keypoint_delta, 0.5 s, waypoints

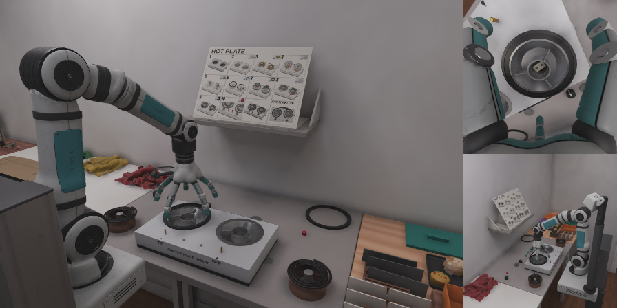R -153 498 926, -2 100 -1, 46 1 89, 158, tips 0 -105 137, 99 -32 138, 61 84 138, -61 85 137, -99 -32 138. Base. Camera 609, 0 33 94, 100 1 0

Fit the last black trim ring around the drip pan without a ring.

R499500501500500499500499499t500499500i500500500m500500500r500500500l499500500 B499488500
